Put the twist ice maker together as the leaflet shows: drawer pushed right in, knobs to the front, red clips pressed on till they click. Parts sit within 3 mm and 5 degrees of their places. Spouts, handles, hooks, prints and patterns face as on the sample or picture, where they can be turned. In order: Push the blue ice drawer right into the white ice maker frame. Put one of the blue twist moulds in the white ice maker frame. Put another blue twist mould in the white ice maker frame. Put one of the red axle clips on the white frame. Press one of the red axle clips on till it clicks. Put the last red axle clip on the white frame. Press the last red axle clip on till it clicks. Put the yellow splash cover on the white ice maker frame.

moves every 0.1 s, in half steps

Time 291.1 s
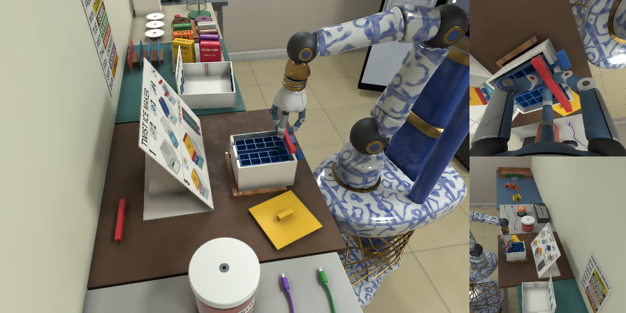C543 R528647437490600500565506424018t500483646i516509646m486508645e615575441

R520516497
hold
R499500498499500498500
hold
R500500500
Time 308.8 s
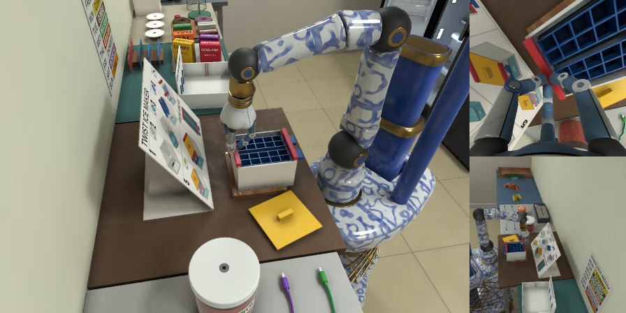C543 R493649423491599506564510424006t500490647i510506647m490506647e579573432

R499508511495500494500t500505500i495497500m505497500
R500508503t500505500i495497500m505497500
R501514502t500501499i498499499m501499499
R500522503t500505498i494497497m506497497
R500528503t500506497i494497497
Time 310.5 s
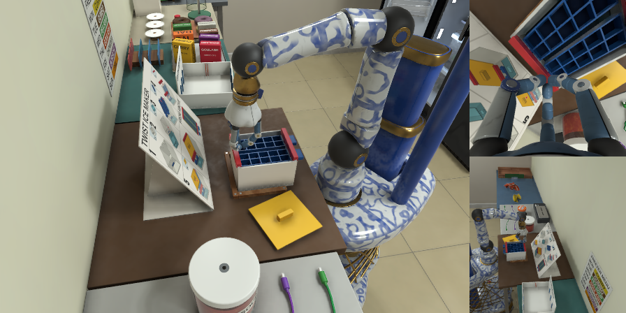C543 R498645418493600503550506414013t500484646i512507645m488507644e581573433

R560496431490552497500t500486502m486509503
R567504423489560496500
R564520422491564495500
R562538424492566493500
R557552430494566492500
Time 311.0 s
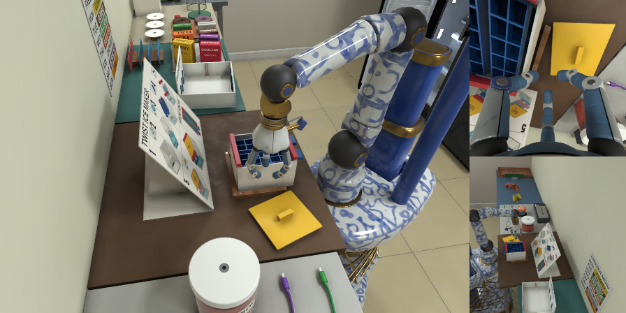C543 R514649399496600498501498400035t500475647i522513647m478513647e589574435

R554562433497566492500
R547564443501560494500
R538562455502552496500
R527550469500536497500
R514536482500520500500
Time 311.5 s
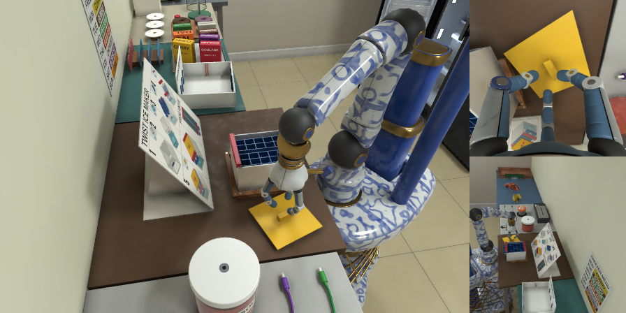C543 R526666384499600500450500413035t500475647i522513647m478513647e586573431

R507518492500508500500
R502506499
hold
R500500500
R500502500
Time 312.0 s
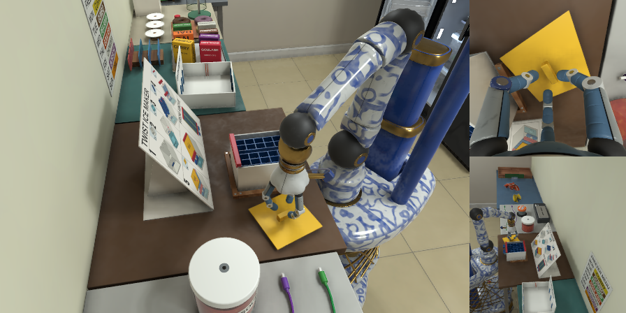C543 R526668384499600500449500414035t500475647i522513647m478513647e585573430

R500514500
R500526500499502498500
R500528500
R500526500t500502500i498499500m502499500
R500516500t500504499i495497499m504497499
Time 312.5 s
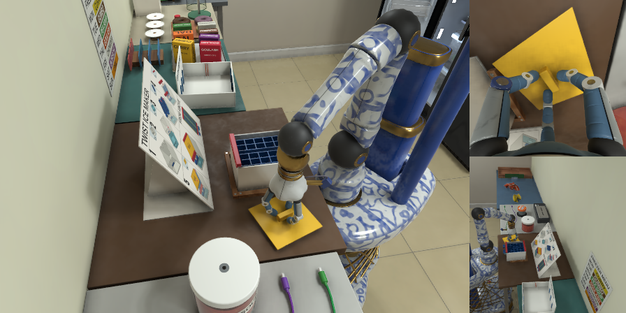C543 R526674384500600500448500415033t500476647i521512647m479512647e582573429

R500506500t500501500i498499500m501499500
R500502500
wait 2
Rt500503500i498499500m502499500
Rt500505500i496498500m504498500
Rt500505500
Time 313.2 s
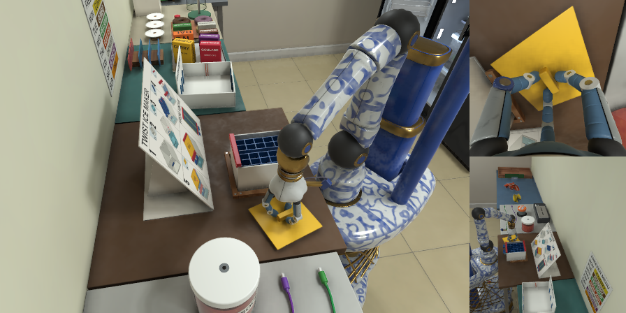C543 R526674384500600499448499415027t500479647i518511647m481511647e582573429

Rt500504500i496498500m504498500
Rt500503498i496497498m504498498
Rt500503498i495497497
Rt500504498i494496497m505497498
Rt500504499m504498499
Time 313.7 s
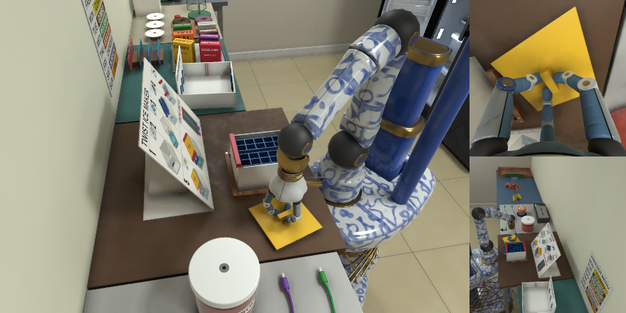C543 R526675384500600499448499415020t500482646i516509646m484508646e582573429

Rm504499499
Ri494496498
Rm504500499
R500498500
R500484500i494496497
R500464500
R499438498500496500500
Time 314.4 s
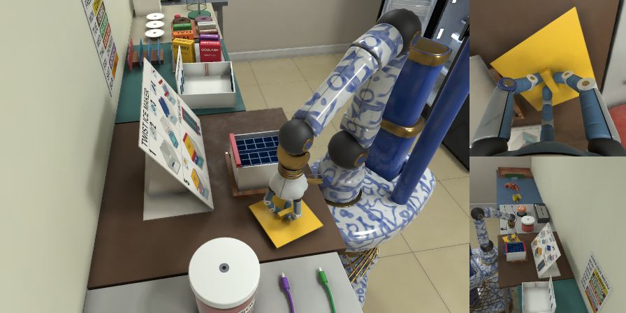C543 R526672384500600499448500415019t500483646i516509647m485508646e584573430

R496416498500488500500
R489402499500474500500
R482402506500460500500m504501498
R472416529500446500500
R466436557500438500500
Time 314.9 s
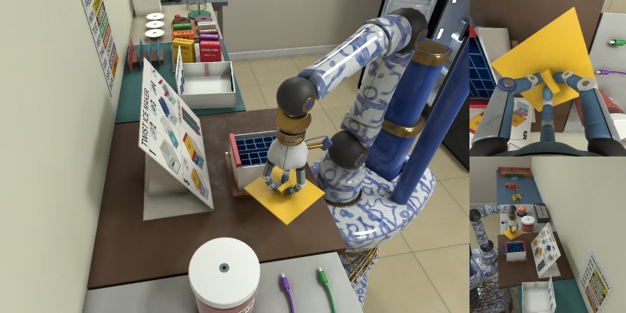C543 R522646386499600499476499403019t500483646i516509647m486508645e589574434

R465456583500434500500
R468472599501432502500
R474492606503430500500t500503499m504498499
R478510606503432500500
R479522600503438500500
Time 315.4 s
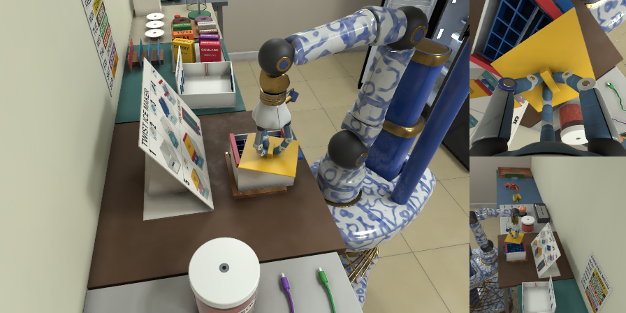C543 R515641412500600499538499407018t500484646i516509647m486507646e592575440

R480526589503446500500e502502506
R485528562503460500500
R491524537503476500500
R496514518501490502500
hold
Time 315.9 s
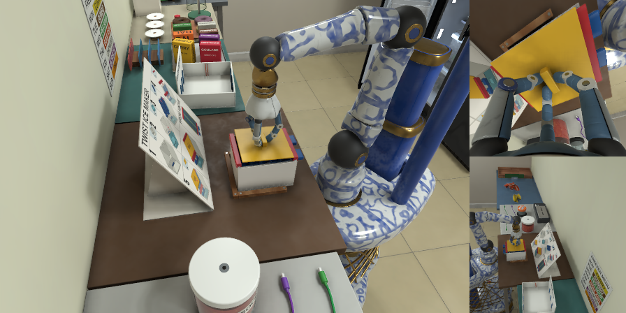C543 R512647427500600499565500424018t500484646i516509647m486507646e592575441

Rm504501498
R499500498502500499500
hold
hold
R500500500502500499500
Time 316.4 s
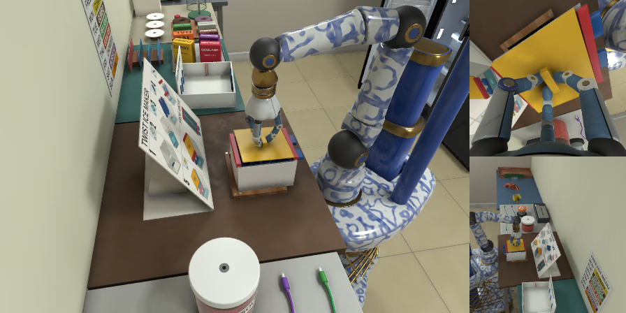C543 R512647427500600500565500424018t500484646i516509647m486507645e592575441

R498500501503502498500
R498500501501502502500
R500500500502502506500
R500502500
R500504500
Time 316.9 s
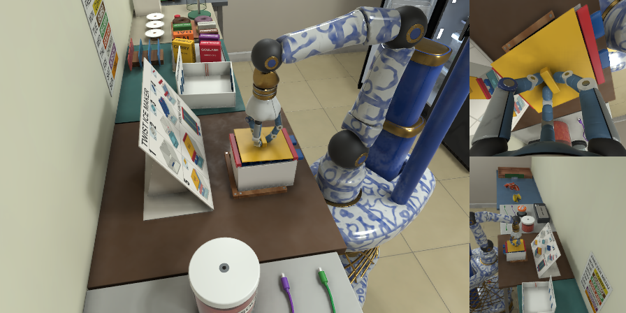C543 R512647428498600502564503423018t500484646i516509647m486507645e592575441

R503506500498500501500
R506504501
R503504500501500494500
R497508500501500492500
R494514499502500493500
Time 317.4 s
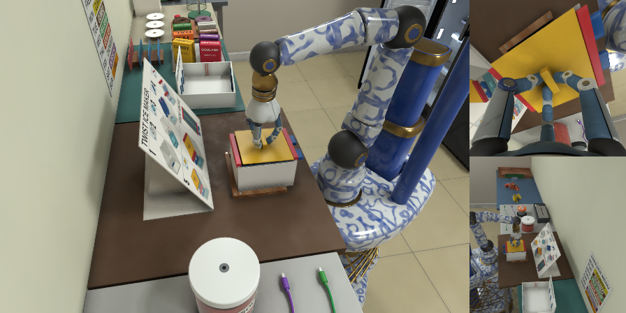C543 R512649428501600502564501423018t500484646i516509647m486507645e591575440

R498514501502500496500
R500508500
R500502500
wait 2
Rt500501500i497498499m502501500
Rt500499500i499500500m501500500
Ri501500500m499500500
Rt500498500i501501500m498501500
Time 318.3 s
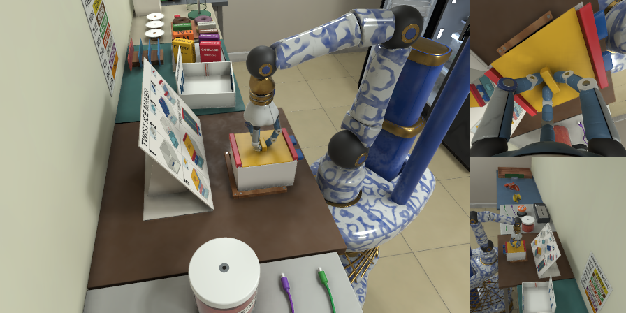C543 R512651428503600503564500423019t500483646i517510647m486507645e589575439

Rt500498500i502501500m498502500
Rt500497500i502501500m497502500
Rt500492500i506503499m493504500
Ri505503499m494504501
Rm495504501
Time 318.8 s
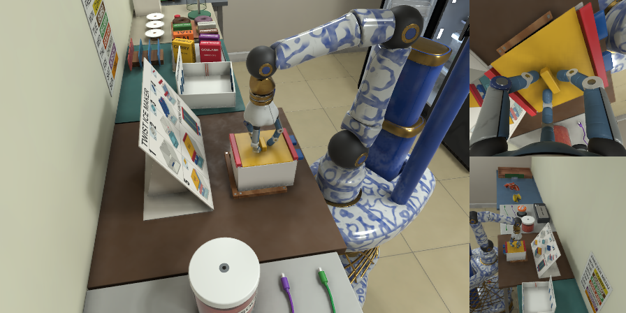C543 R512651428503600503564500423035t500474646i523513646m479512646e589575439

Rt500498500i501501500
R500492500
R500478500
R502462499t500493500i505503500m494503500
R504448499t500488500i510506500m489506500
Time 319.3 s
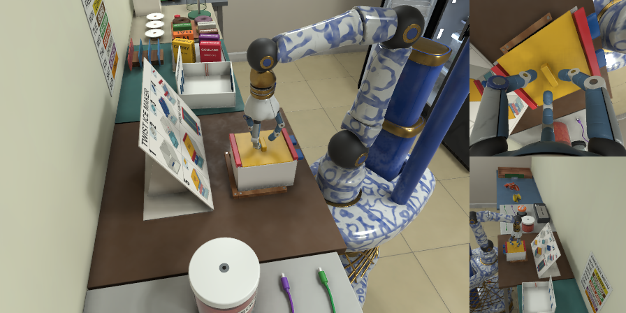C543 R512645428503600503564500423044t500469646i526515646m474515646e590575440

R514438502t500487500i511507500m488507500
R525432506
R531440507i504502500
R529460505
R520478502
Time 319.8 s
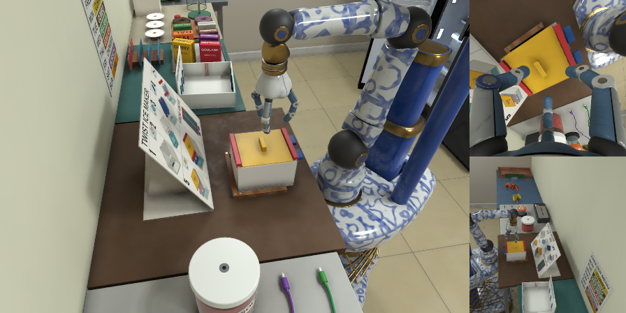C543 R518631429502600503564501423066t500459646i535520646m464521646e596577443

hold
hold
hold
hold
hold
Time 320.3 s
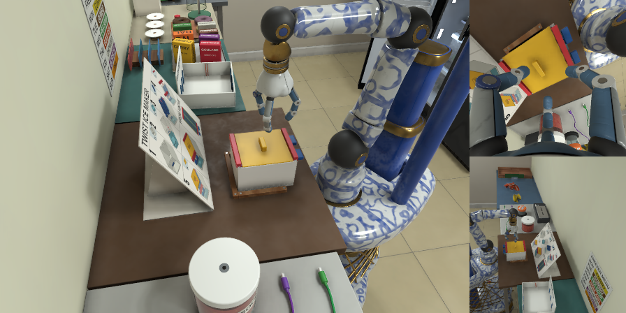C543 R519630429503600503564500423066t500459646i535520646m464521646e596577443

hold
hold
hold
hold
hold
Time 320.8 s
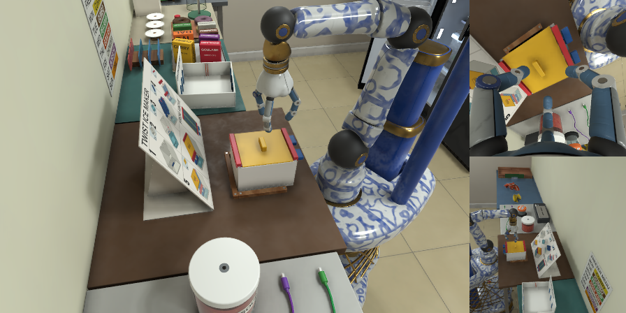C543 R519630429503600503564500423066t500459646i535520646m464521646e596577443

done
